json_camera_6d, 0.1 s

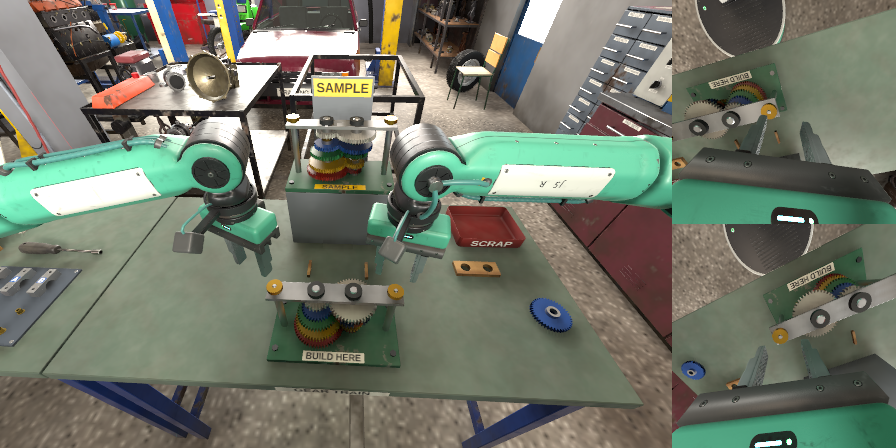R 104 79 464, 0 73 69, -96 -19 20, 48. L -147 67 477, -1 73 69, -89 -32 33, 48. Base. Camera 607, 0 -73 -68
{"right": {"position": [0.104, 0.079, 0.464], "rotation": [-0.279, 0.659, -0.698, -0.960, -0.192, 0.203], "gripper": 0.048}, "left": {"position": [-0.147, 0.067, 0.477], "rotation": [-0.462, 0.608, -0.646, -0.887, -0.321, 0.333], "gripper": 0.048}, "base": [0.000, 0.000, 0.000]}

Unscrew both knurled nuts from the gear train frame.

{"right": {"position": [0.100, 0.079, 0.464], "rotation": [-0.293, 0.656, -0.695, -0.956, -0.200, 0.214], "gripper": 0.048}, "left": {"position": [-0.133, 0.076, 0.470], "rotation": [-0.581, 0.555, -0.595, -0.814, -0.393, 0.428], "gripper": 0.048}, "base": [0.000, 0.000, 0.000]}
